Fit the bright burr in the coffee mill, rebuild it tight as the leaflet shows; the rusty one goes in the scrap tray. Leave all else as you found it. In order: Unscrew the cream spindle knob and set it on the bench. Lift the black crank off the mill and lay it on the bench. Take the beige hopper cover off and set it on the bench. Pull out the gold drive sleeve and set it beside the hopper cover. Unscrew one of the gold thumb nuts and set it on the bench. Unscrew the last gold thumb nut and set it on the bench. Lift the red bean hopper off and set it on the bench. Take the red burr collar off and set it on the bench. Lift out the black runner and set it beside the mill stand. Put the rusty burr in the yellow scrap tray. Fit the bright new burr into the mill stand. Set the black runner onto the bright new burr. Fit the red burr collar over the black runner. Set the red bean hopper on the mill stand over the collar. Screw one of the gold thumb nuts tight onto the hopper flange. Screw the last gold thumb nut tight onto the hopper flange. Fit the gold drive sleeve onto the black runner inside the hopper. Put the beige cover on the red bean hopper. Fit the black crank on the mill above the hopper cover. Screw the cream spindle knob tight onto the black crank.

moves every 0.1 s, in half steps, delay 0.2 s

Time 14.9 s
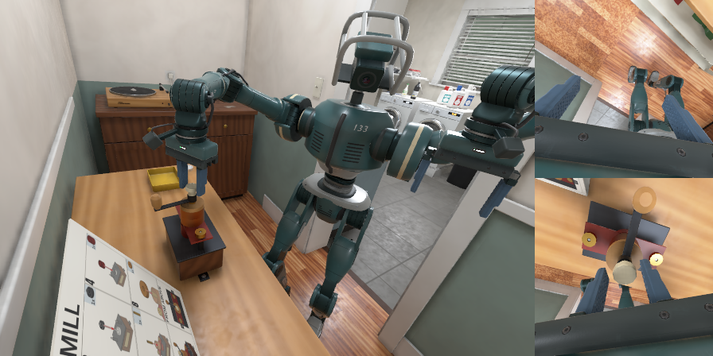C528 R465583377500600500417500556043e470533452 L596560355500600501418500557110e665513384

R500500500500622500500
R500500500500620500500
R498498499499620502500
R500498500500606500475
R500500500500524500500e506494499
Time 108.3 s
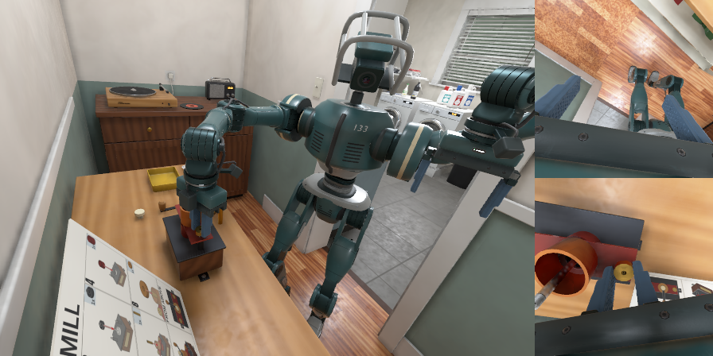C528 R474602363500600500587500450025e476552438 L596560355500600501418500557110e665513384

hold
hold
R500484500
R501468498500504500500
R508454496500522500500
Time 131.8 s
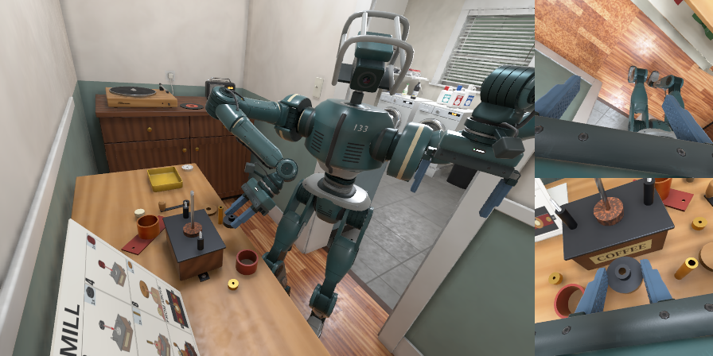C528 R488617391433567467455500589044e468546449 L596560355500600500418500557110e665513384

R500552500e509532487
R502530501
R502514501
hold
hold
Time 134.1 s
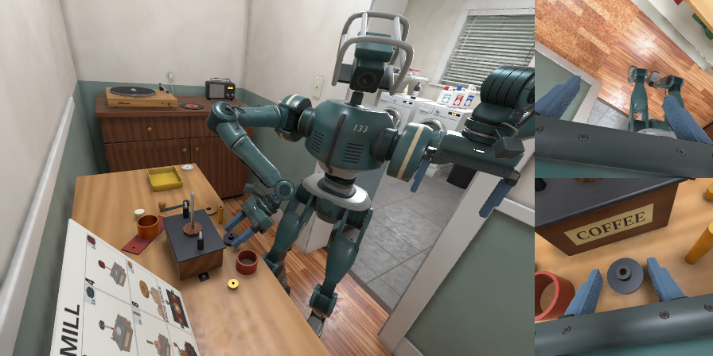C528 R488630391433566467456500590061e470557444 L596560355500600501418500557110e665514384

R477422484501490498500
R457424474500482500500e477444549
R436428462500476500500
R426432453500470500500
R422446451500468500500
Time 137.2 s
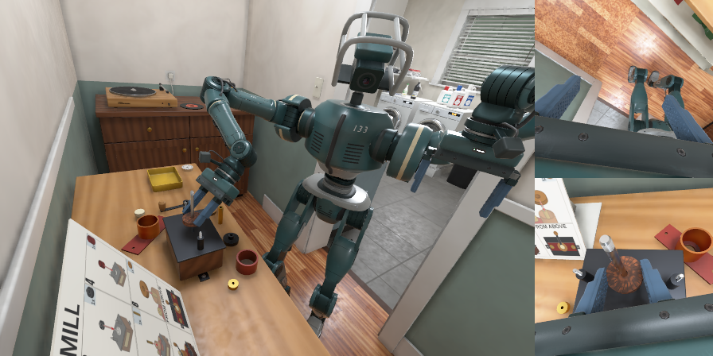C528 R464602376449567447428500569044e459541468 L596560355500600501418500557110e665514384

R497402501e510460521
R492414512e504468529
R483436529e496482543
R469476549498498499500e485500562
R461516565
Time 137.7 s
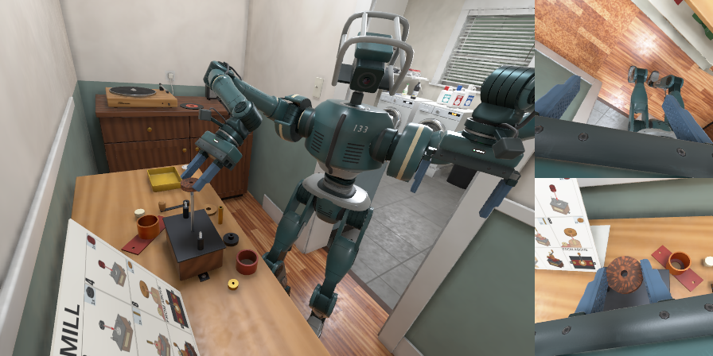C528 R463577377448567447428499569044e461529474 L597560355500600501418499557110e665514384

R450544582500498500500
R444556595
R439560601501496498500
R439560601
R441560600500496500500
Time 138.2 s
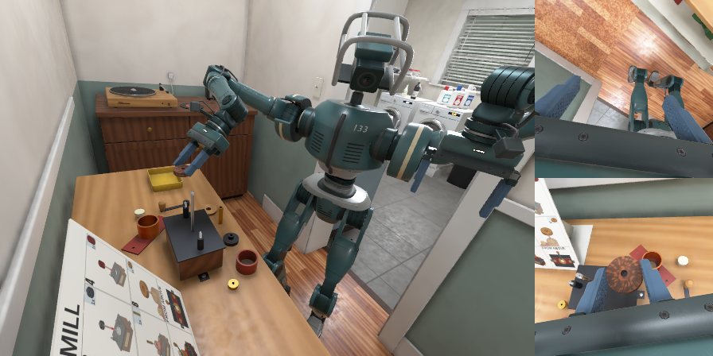C528 R452580395449567446427500568044e455537496 L596560355500600501418499557110e665514384

R441562603
R442560601500498500500
R441560603501498498500
R439558601
R439558601500498500500
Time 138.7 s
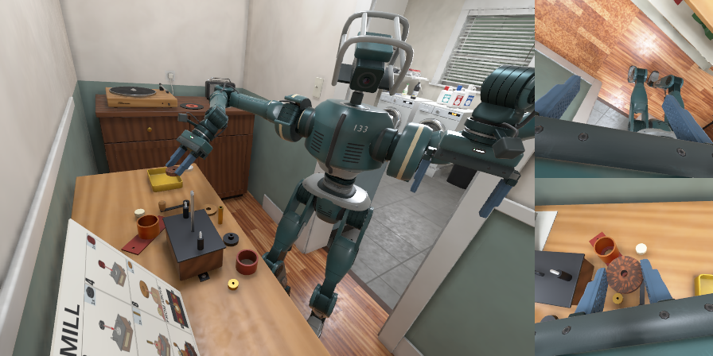C528 R436596422451567444425500566044e459557528 L596560355500600501418499557110e665514384

R439560601502496501500
R442558601e562540563
R445554593500498500500
R453546582500498500500
R466532559
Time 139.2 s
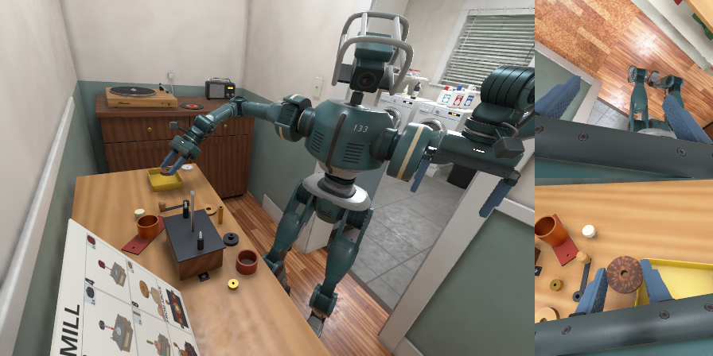C528 R420612449452567443423500564044e475570549 L596560355500600501418499557110e665514384

R478520536
R490508515
R497504505500498500500
hold
R500498500
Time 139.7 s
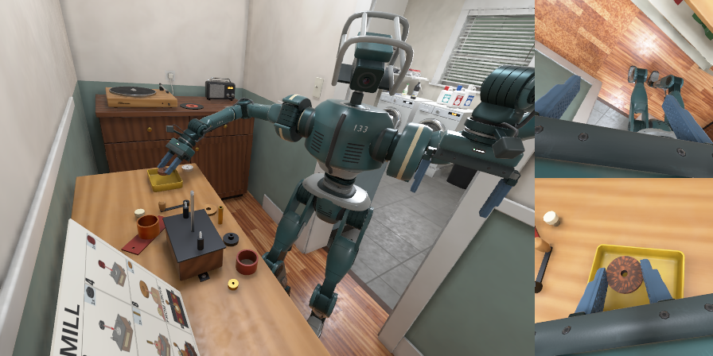C528 R412620462453567443423500563044e481572554 L596560355500600501418500557110e665514384

R500500500
R498510503
R494524506
R495540504e494506494
R499550502e489500491
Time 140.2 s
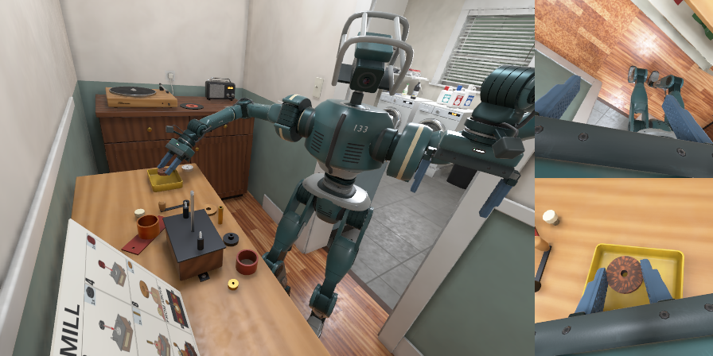C528 R411621462453567442422500563044e481572554 L596560355500600500418500557110e665514384

R501542503e490490493
R501528503e490488493
R502512501e495492497
hold
hold
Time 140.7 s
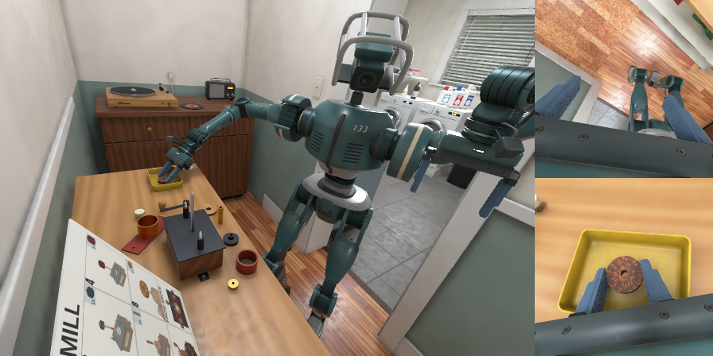C528 R410631463453567442422500562044e479571553 L596560355500600500418500557110e665514384

hold
R502504501
R502502501501500498517
hold
hold
R500500500
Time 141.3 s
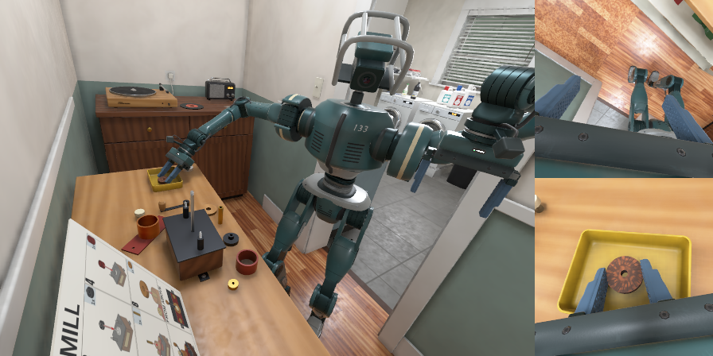C528 R410631463453566442422499562044e478570553 L597560355500600501418499557110e665513384

R500498500
R500484500
R500466500
R501442503
R504428508498494499500
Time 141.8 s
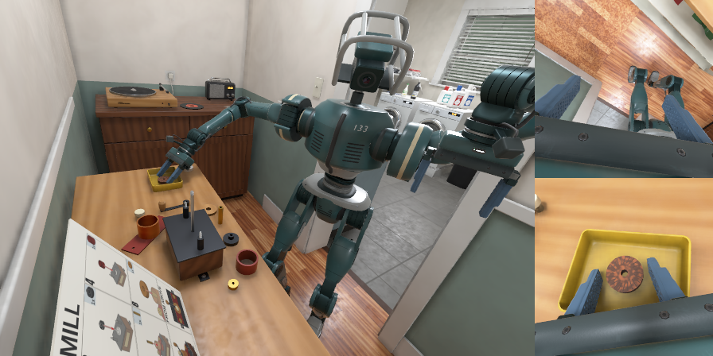C528 R411630463453567442422500562061e479570553 L596560355500600501418500557110e665513384

R514438529498480499500e535508526
R524462554501466498500e548520532
R530490570500456500500e552536527
R535510577498450499500e549546521
R539526582498446499500e543550512
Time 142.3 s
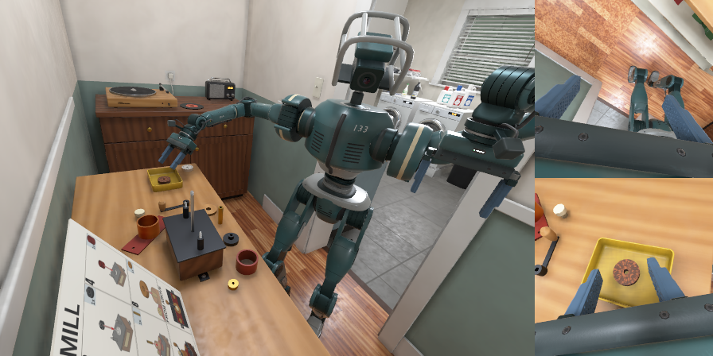C528 R414615469461567437415500552061e486572559 L597560355500600501418499557110e665514384

R543540584498444499500e527540503
R540546580498448499500e513526499
R529538560498462499500
R516524534500476500500
R506510513
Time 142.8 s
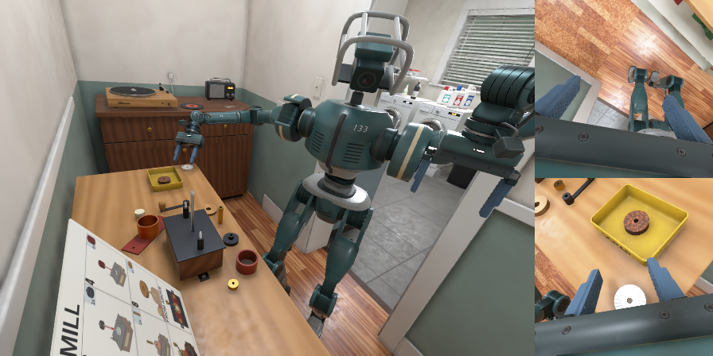C528 R423622491494567426400500508061e496582561 L596560355500600500418499557110e665514384

R502504504
hold
hold
R494514501
R492526504
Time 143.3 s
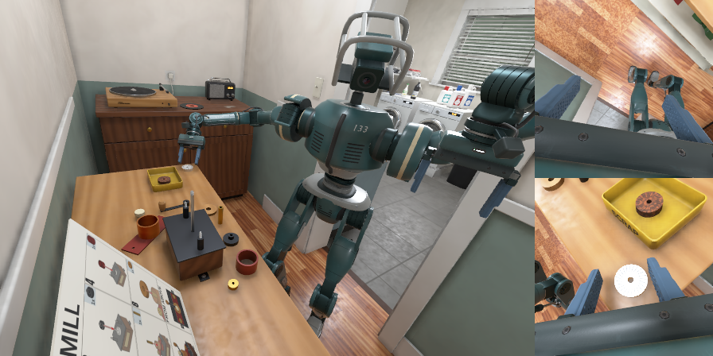C528 R426625495501567425400500498061e496583561 L597560355500600501418499557110e665514384

R493530503
R499528502500500500460
R500516500500500500460
R500506500500500500460
R500502500502500501460
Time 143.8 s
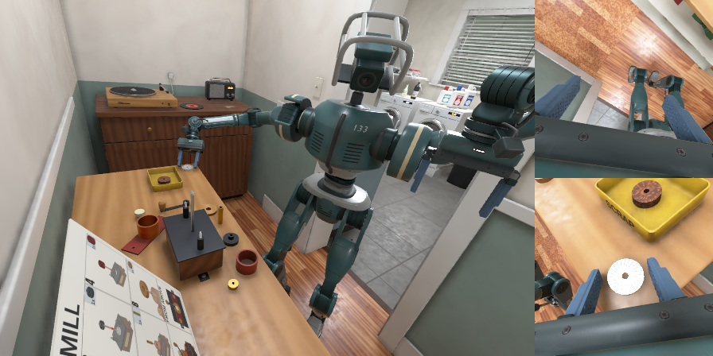C528 R424631496502567426400500498057e494584560 L596560355500600500418500557110e665514384

R500502500502500501490
R500502500500500500490
R500500500500500500490
R500486500
R502470494500502500500
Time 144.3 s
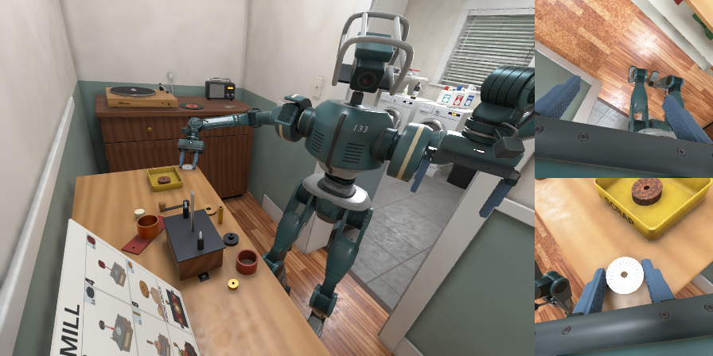C528 R424632496501567426400500498047e494584560 L597560355500600500418500557110e665514384

R508452477500506500500e510494507
R518440459500508500500e513492509
R528444432500512500500e512488511
R536454411500518500500e509486508
R541456395500522500500e499482504
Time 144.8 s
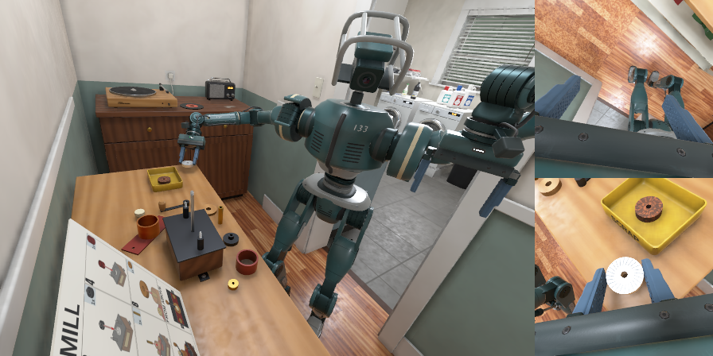C528 R426623491499567426400500501047e496582562 L596560355500600500418500557110e665513384

R546454391497522501500e487470501
R548454388497522501500e469466492
R547454387500522500500e452464482
R547452387500524500500e436468467
R547454387500524500500e421470452
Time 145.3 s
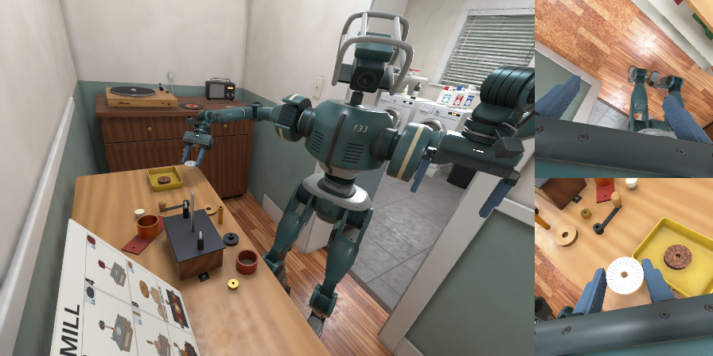C528 R437611465485567427402500520047e494575562 L596560355500600501418500557110e665514384

R547452387497524501500
R546454389498524499500
R544452390498524499500
R546452389500524500500
R546452389499524502500
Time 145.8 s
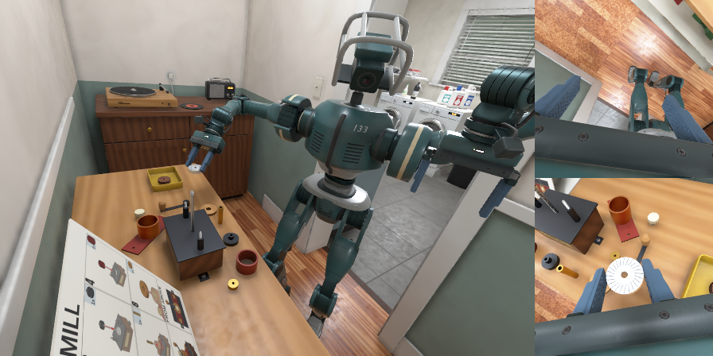C528 R450599435471567432408500539047e472566547 L596560355500600500418500557110e665514384

R547452387499524502500e440428327
R549452386497524501500e465424322
R549454391500524500500e489430329
R547456397500522500500e507446341
R541462410499518502500e520458369
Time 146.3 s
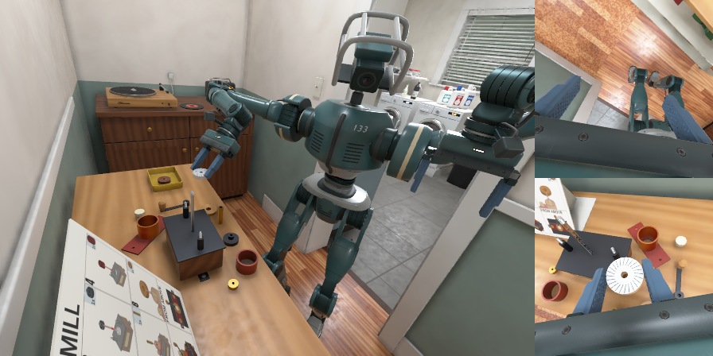C528 R463587405457567440418500558047e453549506 L596560355500600500418500557110e665513384

R529472435497512501500e521472411
R518484462498506499500e516482451
R508492484
R502496494
R501498498499500502500
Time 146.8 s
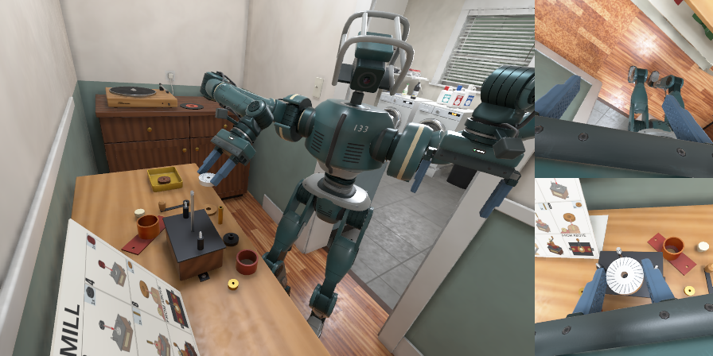C528 R472579385449567446428500569047e457539477 L597560355500600500418500557110e665513384

R500498500
hold
hold
R493500493
R482502483
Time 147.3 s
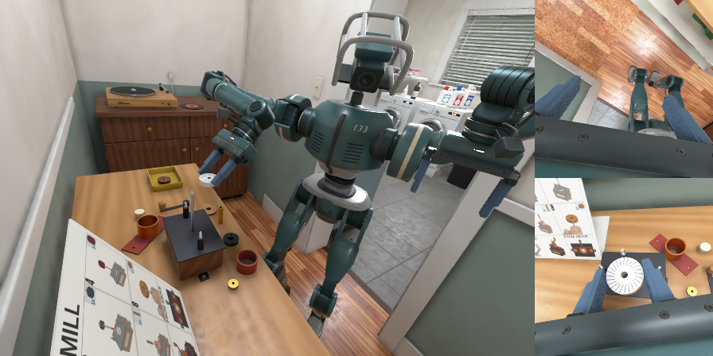C528 R472579384449567446428500569047e457538476 L596560355500600501418500557110e665514384

R471504471
R464504464498500499500
R469510467
R478514478
R491514489500500500500
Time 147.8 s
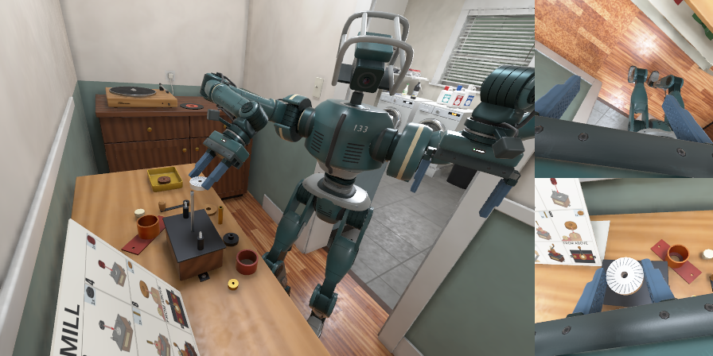C528 R467579379449567446428500569047e457540474 L596560355500600500418500557110e665514384

R497512498
R500506500
hold
hold
R497506498
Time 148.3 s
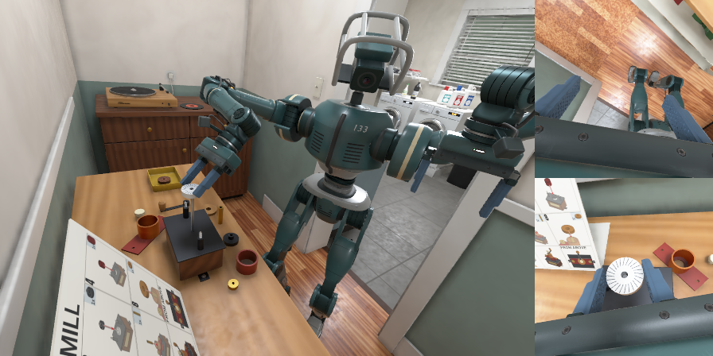C528 R464582376449567446428501569047e457542472 L596560355500600500418500557110e665514384

R496512495
R502512497
R509508501
R503506507
R494508508
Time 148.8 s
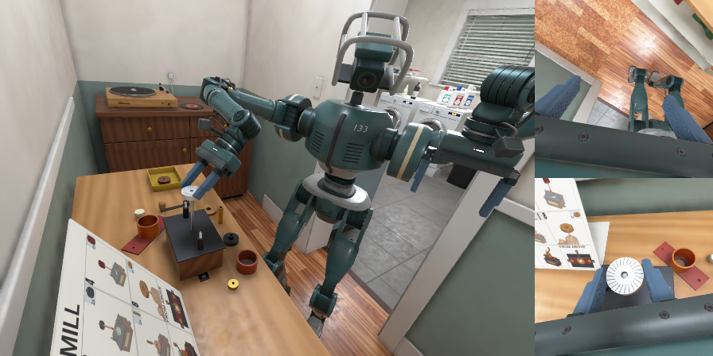C528 R464584376449567446428501569047e457543472 L596560355500600500418500557110e665514384

R494510498
R498506492e505494489
R501506496
R500506500
hold
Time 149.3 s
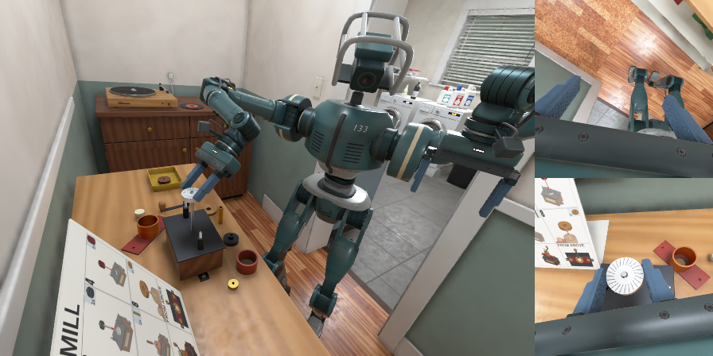C528 R464585376449567446428501569047e457543472 L597560355500600500418500557110e665514384

hold
hold
R502514501
R502530501
R500550500
R500562500
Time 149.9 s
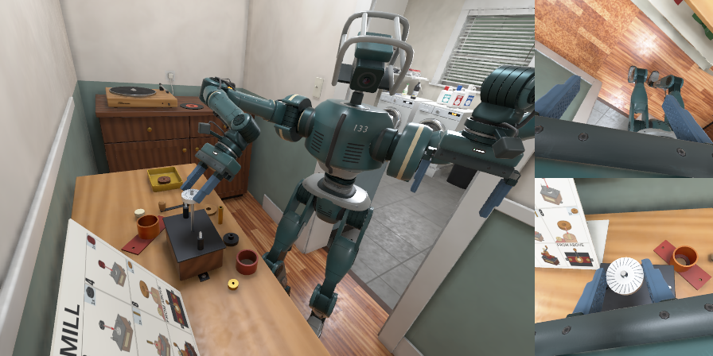C528 R464587376449567446428501569047e457543472 L597560355500600500418500557110e665514384

R501570503
R500572500e497528493
R500568500
R500558500
R502542501
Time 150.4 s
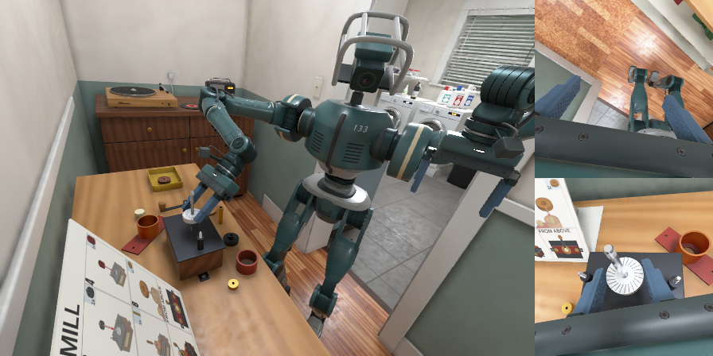C528 R464603376449567446428501569047e456551470 L596560355500600501418500557110e665514384

R502526501
hold
hold
hold
hold
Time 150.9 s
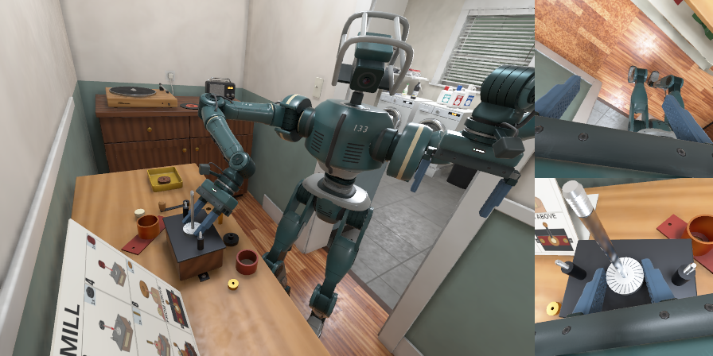C528 R464613376449567445428502569047e456556469 L596560355500600500418500557110e665514384

R499502502503500499514
hold
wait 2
R500496500
R500482500
R502464501
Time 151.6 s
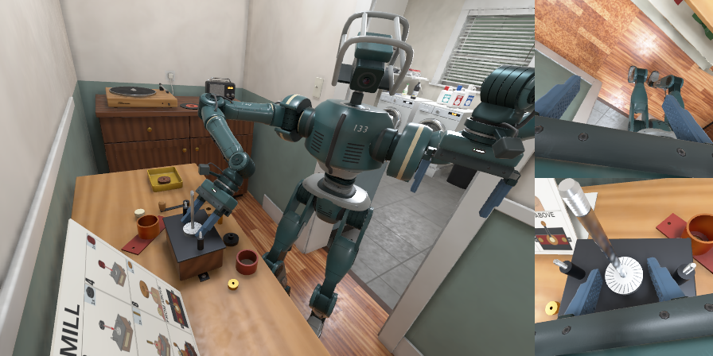C528 R464613376449567446428501569061e456556469 L596560355500600501418500557110e665514384

R506440502e502470504
R514432507500504500500e504464501
R536458522499516502500e511470483
R559502537500526500500e517492461
R569536541502530501500
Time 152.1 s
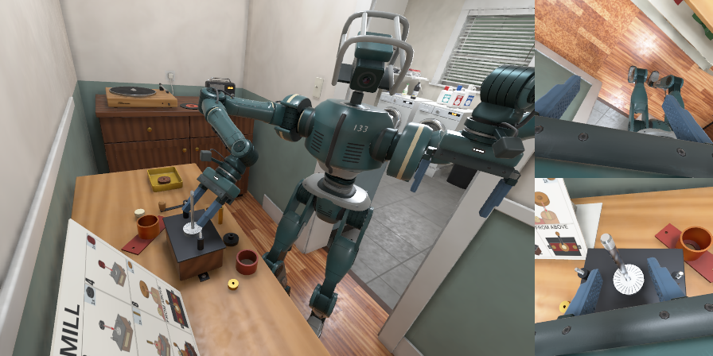C528 R465602377448567447429501570061e456550470 L596560355500600500418500557110e665513384

R568558543502530501500
R568576543501528503500
R563580539499526502500
R544568527500518500500
R523548516500510500500
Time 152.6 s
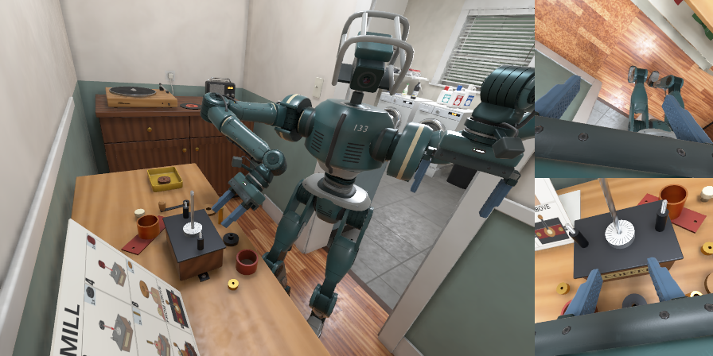C528 R482611387436567461448500586061e462554456 L596560355500600500418500557110e665513384

R508524506
R502508501
hold
hold
R500510500e502498497
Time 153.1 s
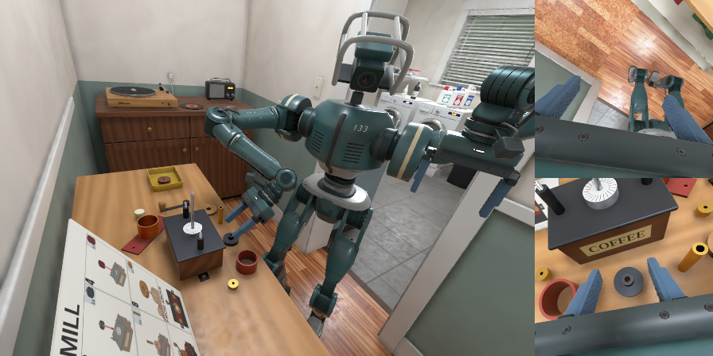C528 R488622391433567467456500590061e466562450 L596560355500600500418500557110e665513384

R500522500
R498534499
R498544499
R500538500
R500526500503498499460
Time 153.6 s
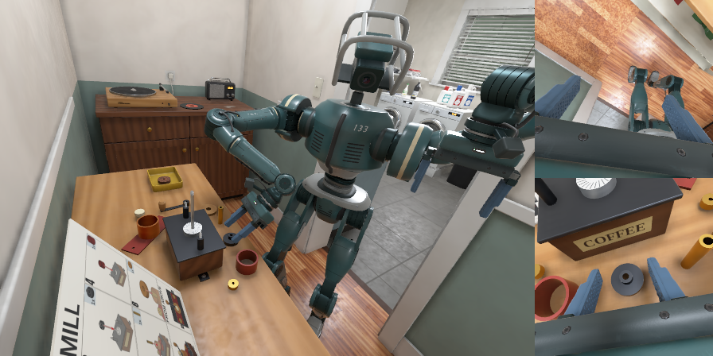C528 R488628391433567467456500590061e466564449 L597560355500600501418499557110e665513384

R500512500502498501460
R500504500500500500460
R500500500500500500460
R500500500500500500490
R500500500500500500490
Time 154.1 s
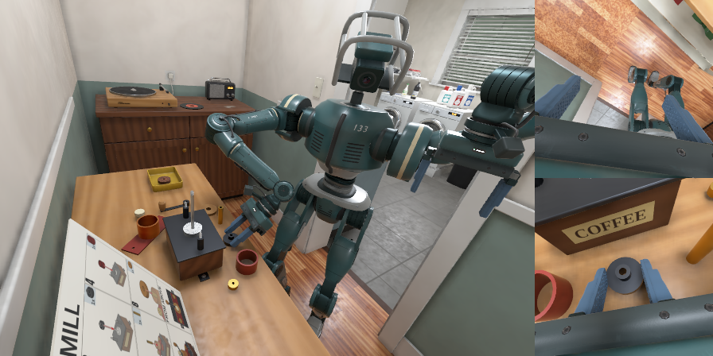C528 R488632391433567467456500590044e467567448 L596560355500600500418500557110e665513384

R500498500500500500490
R500486500
R498468499
R493436496500496500500
R486408493500492500500e481440526 Le502500501
R473390489500484500500e472426546
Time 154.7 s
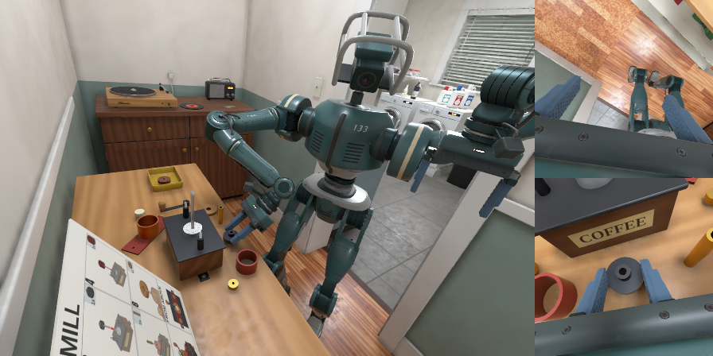C528 R488628391433567467455499589044e466565449 L596560355500600501418500557110e665513384

R462380484500478500500e467424564
R457378481499474497500e469432575
R457380481498472499500e475442577
R459388482500474500500e482452570
R464402486500478500500e490460558
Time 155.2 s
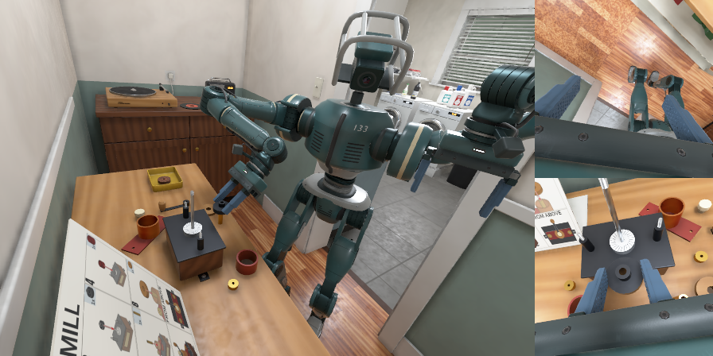C528 R479598387441568455440500580044e460548462 L596560355500600501418499557110e665513384

R475430491500484500500e493478539
R484456494499490502500e497488522
R492480497
R497492498
R500496500500500500500
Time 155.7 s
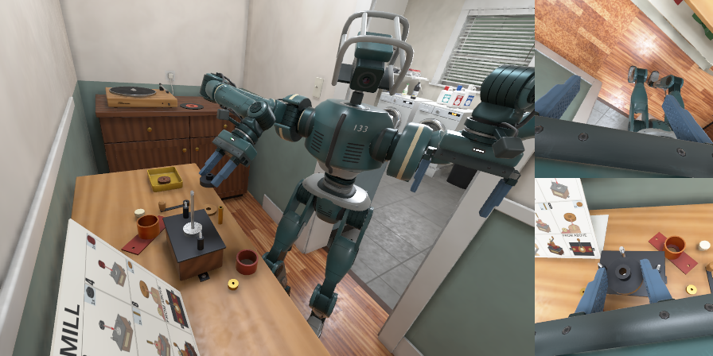C528 R472579385448567447428500569044e457540475 L596560355500600500418500557110e665513384

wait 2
R500500500
R498500499
R493502493
R485502483
R472504469
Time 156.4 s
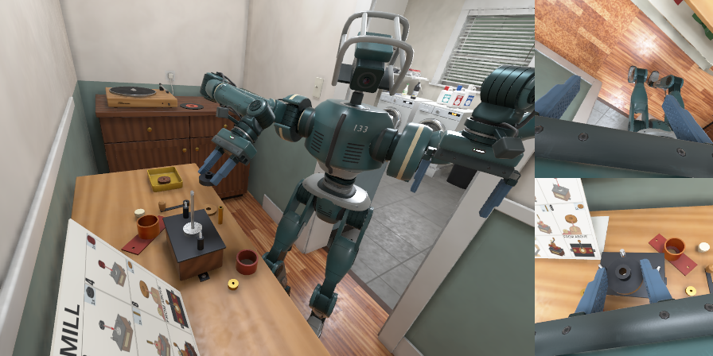C528 R472578384448567447428500569044e457539475 L596560355500600501418500557110e665514384

R467506463498500499500
R471510468
R478514478
R488514489
R498512496
